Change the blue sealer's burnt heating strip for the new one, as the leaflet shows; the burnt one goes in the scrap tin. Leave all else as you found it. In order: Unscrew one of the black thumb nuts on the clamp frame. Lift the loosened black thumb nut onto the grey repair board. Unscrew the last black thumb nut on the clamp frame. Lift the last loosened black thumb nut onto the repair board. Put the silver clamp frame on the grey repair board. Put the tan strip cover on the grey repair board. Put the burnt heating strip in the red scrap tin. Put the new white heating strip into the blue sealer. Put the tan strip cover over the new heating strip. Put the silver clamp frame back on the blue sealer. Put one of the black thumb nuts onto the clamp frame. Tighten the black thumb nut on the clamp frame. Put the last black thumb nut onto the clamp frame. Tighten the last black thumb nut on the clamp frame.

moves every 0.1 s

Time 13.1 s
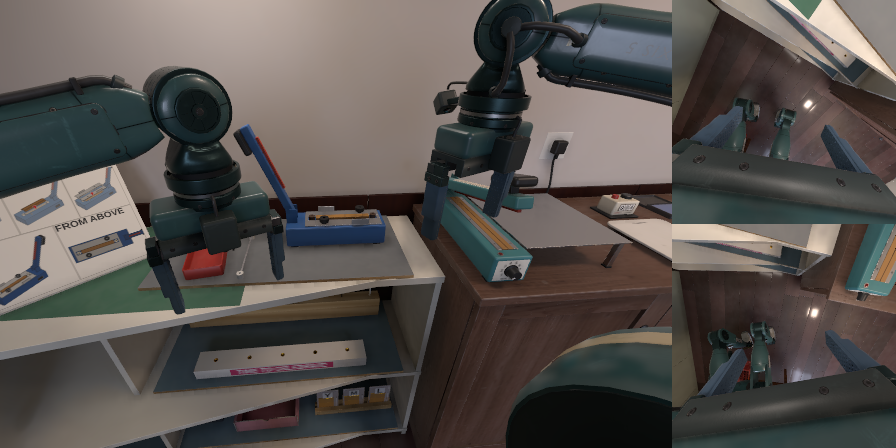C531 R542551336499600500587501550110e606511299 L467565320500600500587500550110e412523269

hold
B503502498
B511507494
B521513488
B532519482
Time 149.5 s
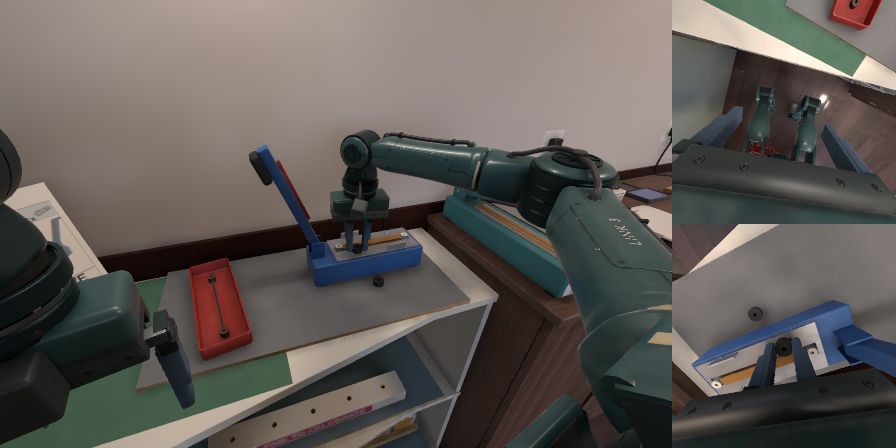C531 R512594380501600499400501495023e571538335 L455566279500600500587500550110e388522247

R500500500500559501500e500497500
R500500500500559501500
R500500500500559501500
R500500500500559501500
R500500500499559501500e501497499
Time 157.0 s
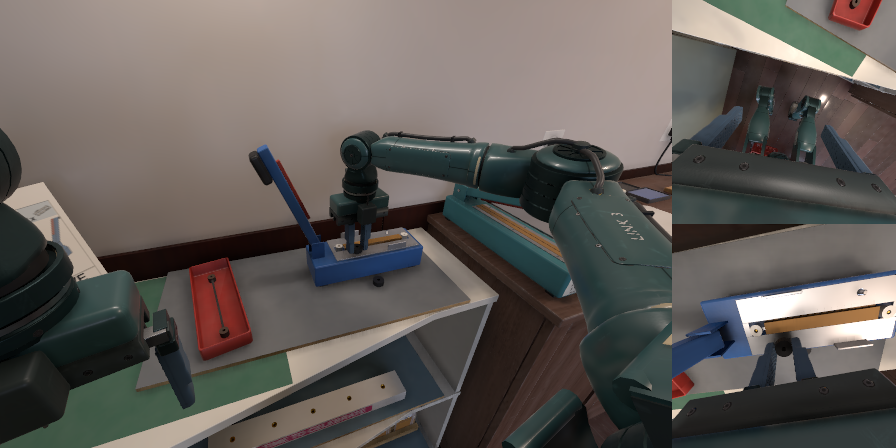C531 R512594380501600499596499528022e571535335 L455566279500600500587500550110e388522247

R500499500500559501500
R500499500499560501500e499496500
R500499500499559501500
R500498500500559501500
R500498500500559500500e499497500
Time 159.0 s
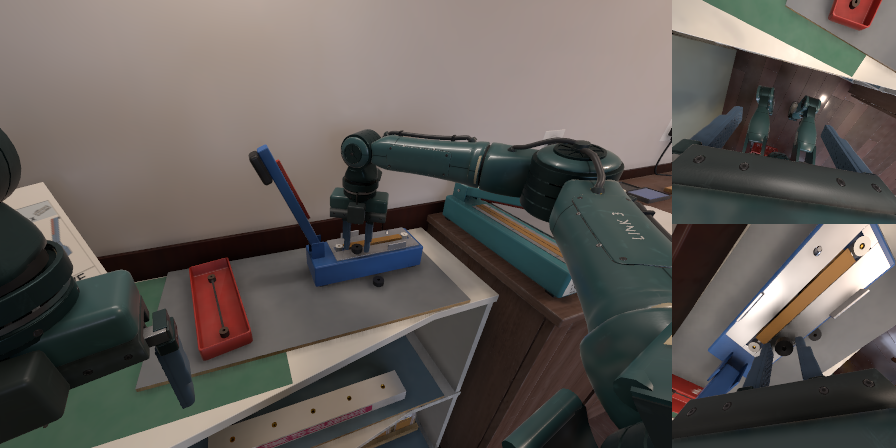C531 R512593380501600499599499489032e571535335 L455566280500600500587500550110e388522247

R500500500500441499500
R500500500501441499500e500501500
R500500500500440500500
R500500500500441500500e500500500
R500500500500442500500
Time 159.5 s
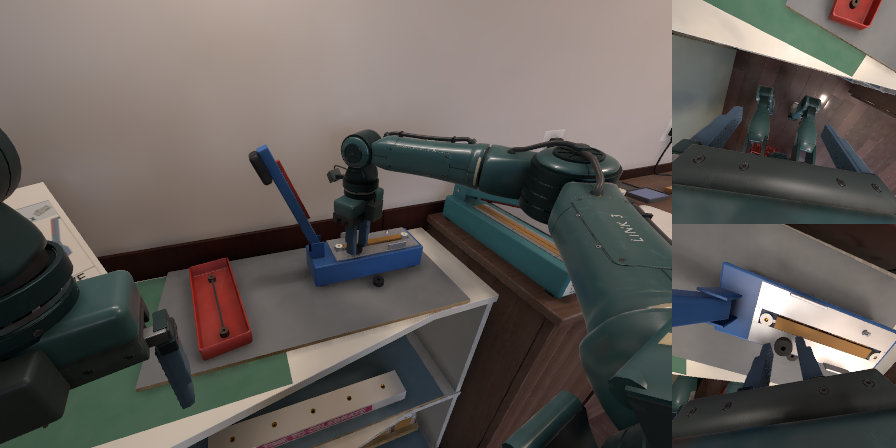C531 R512594380501600499553501585032e571536335 L455565279500600500587500550110e387522247

R500500499501441500500
R500500500501441499500e500501500
R500500500500440499500
R499500500500441500500
R500500500500441500500e500500500
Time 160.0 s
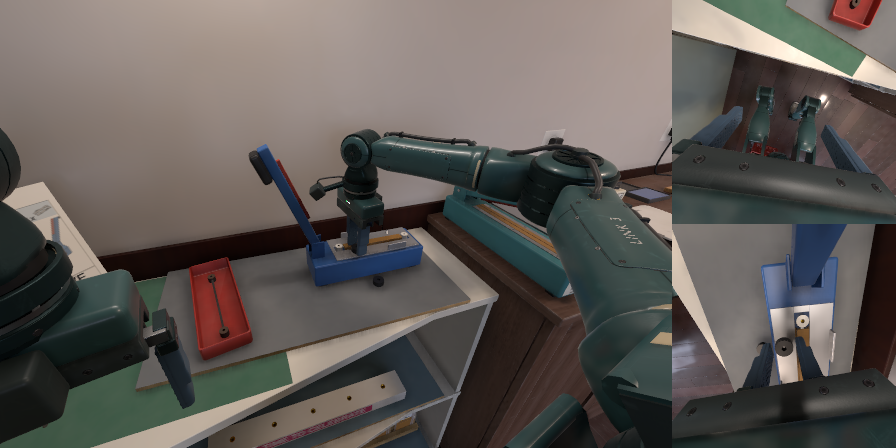C531 R512593380501600499447501585032e571537335 L455565279500600500587500550110e388522247

R501500500501441500500
R500500500501441500500
R500501500500441499500e499500500
R500500500500441499500
R500499500501441500500
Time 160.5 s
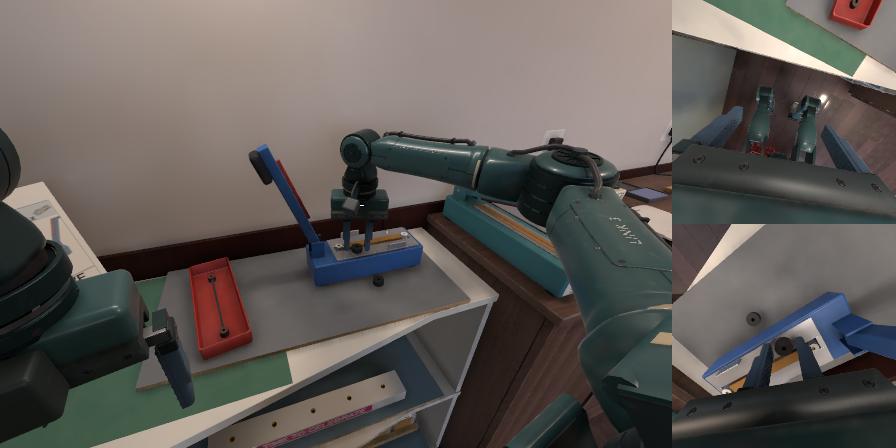C531 R512593380501600499400501490032e571537335 L455565279500600500587500550110e388522247

R500500500500445500486
R500500500500465500500
hold
hold
R500500500500504500500e501496499
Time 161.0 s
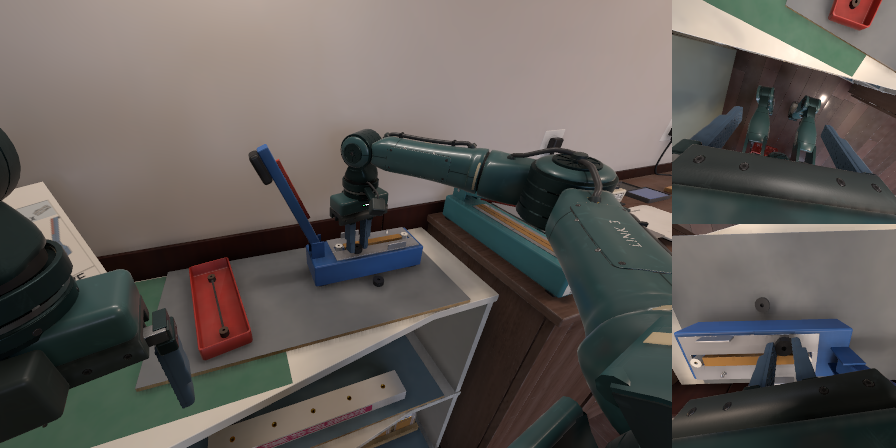C531 R512593380501600499413500451022e571539335 L455565279500600500587500550110e388522247

R500500500500524500495e501496499
R500500500500546500500
R500500500499555500500
R500500500499557501500e498497501
R500500500500558501500
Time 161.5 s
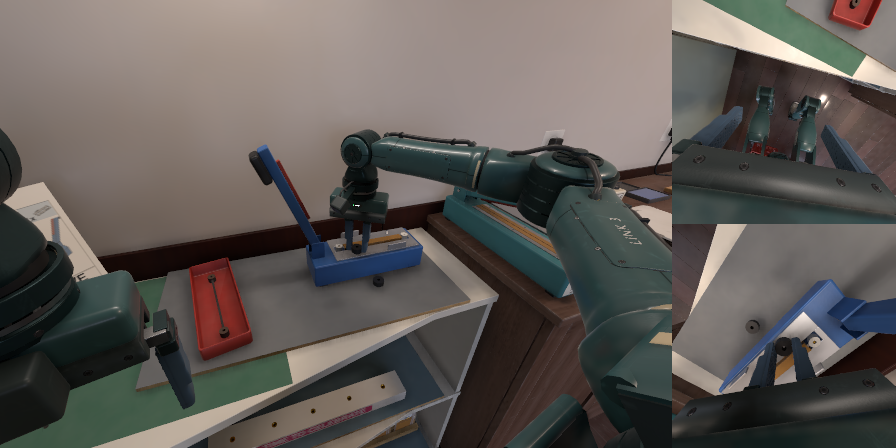C531 R512594380501600499403501526022e571538335 L455566279500600500587500550110e388522247

R500500500500557500500
R500500500500557500500
R500500500500557500500e499496500
R500500500500557501500
R500500500499557501500
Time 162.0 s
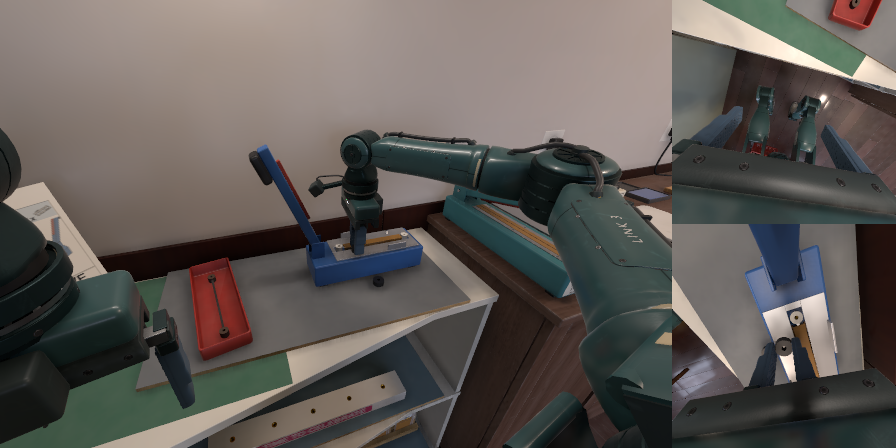C531 R512594380501600499488501599022e571537335 L455566280500600500587500550110e388522247

R500500500499558501500e501498499
R500500500500558500500
R500500500499557500500
R500500500499557500500e499498500
R500500500500557500500
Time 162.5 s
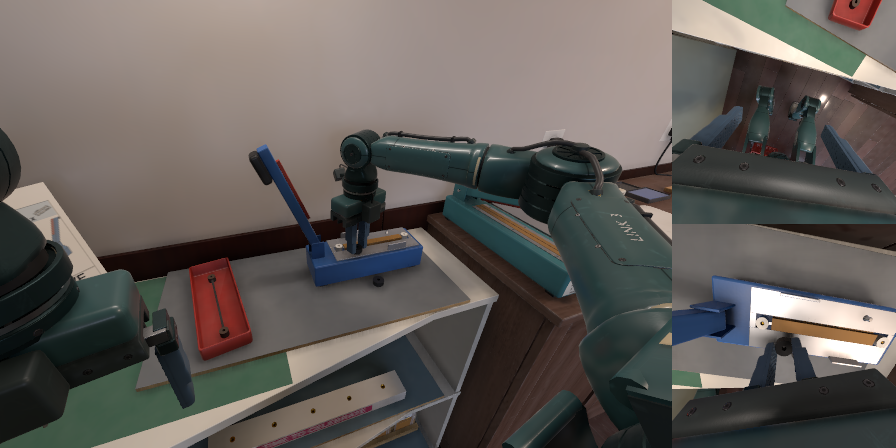C531 R512594380501600499582500557022e571536335 L455565280500600500587500550110e388522247

R500500500500557500500
R500500500500557501500e501496499
R500500500500557501500
R500500500499557501500
R500500500499558501500
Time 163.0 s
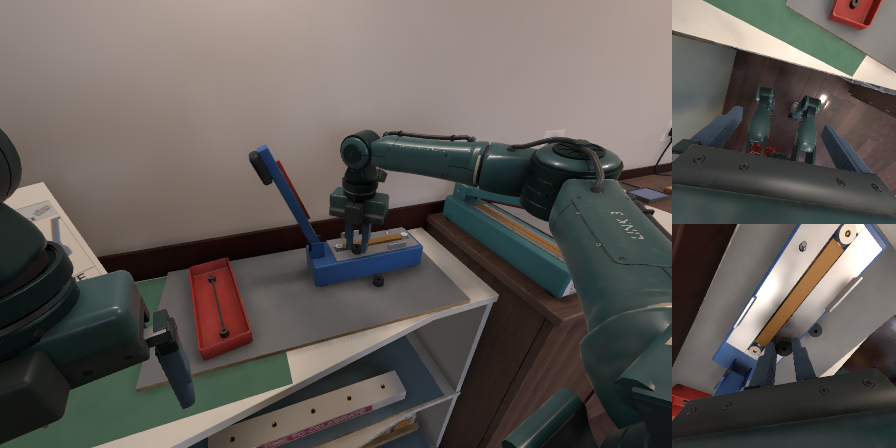C531 R512594380501600499589498454022e571535335 L455566279500600500587500550110e388522247

R500500500500558501500e501496499
R500500500500553500500
R500500500500533500500
R500500500500512500500
hold
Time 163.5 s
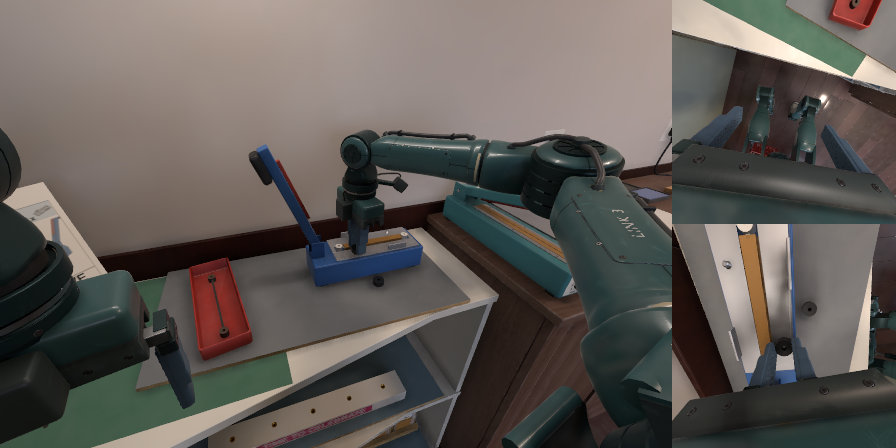C531 R512594380501600499545499411022e571534335 L455565279500600500587500550110e388522247

hold
R500500500500500500510
hold
hold
hold
R500499500
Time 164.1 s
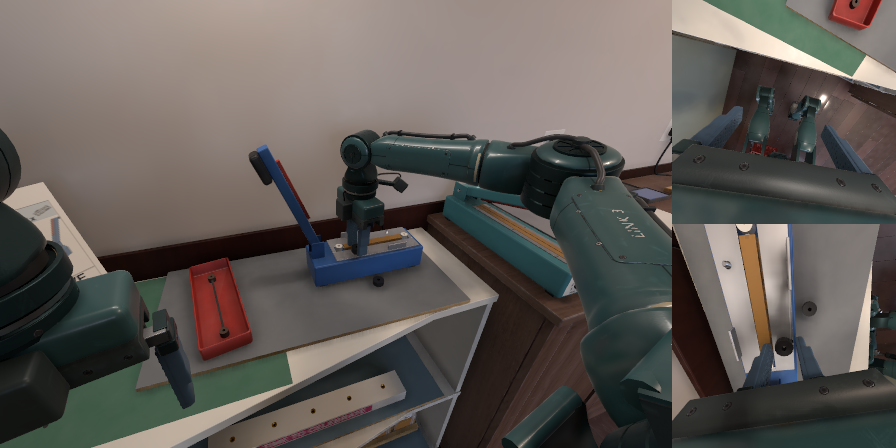C531 R512594380501600499545499411032e571534335 L455565279500600500587500550110e388522247

R500492500500498500500
R501485499501493501500
R505486496501478501500
R510491493500463499500
R512496492500453499500e513499495
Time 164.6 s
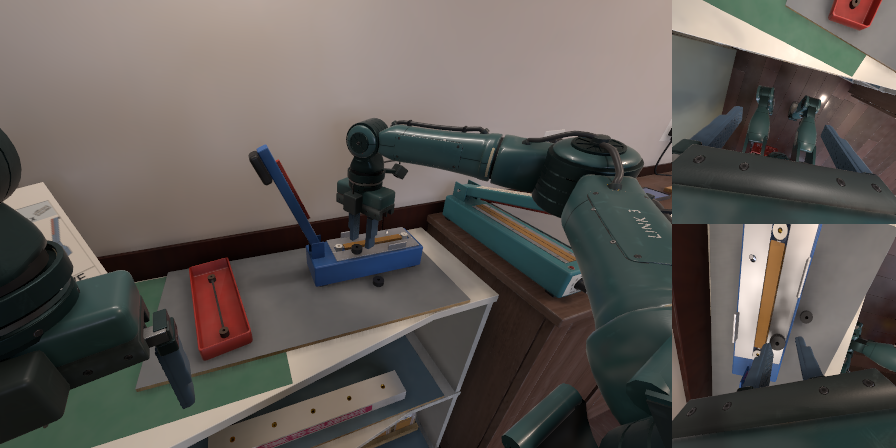C531 R515588378501600500577499436032e574533333 L455566279500600500587500550110e387522247

R512498491500449500500e515500494
R513500491500448499500e516502493
R513503491501448499500e515505494
R513510491500448499500e514506494
R512518492500450499500e514508494
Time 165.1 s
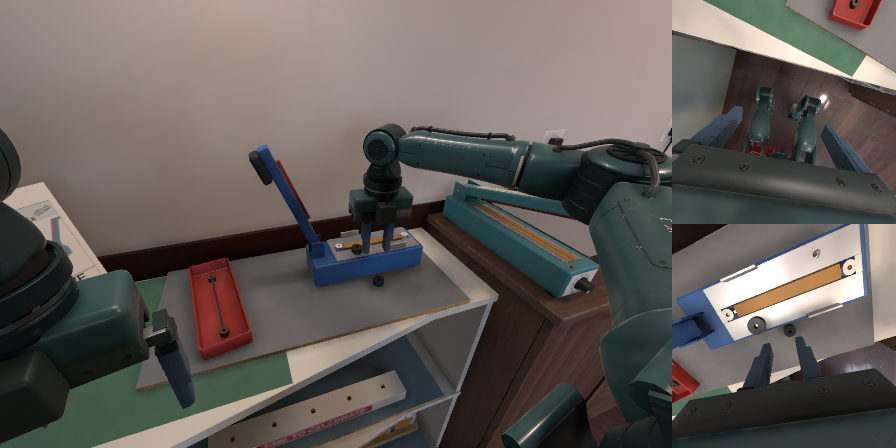C530 R522591373501600500596499528032e582534330 L455565279500600500587500550110e387522247

R509526494500461500500e510509496
R505529496500475500500
R503525498500487500500
R501517499500495500500
R500508500
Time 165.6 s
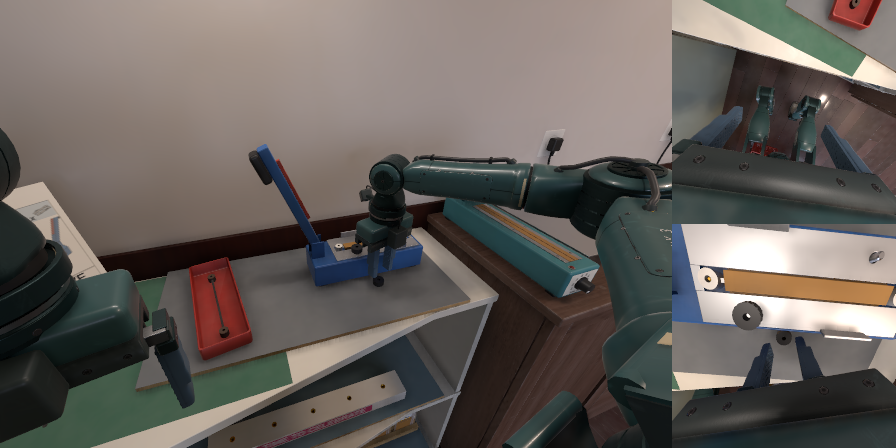C531 R524603371500600499581500559032e585539329 L455565279500600500587500550110e387522247

R500503500
hold
hold
R500508500
R500515500
R500517500
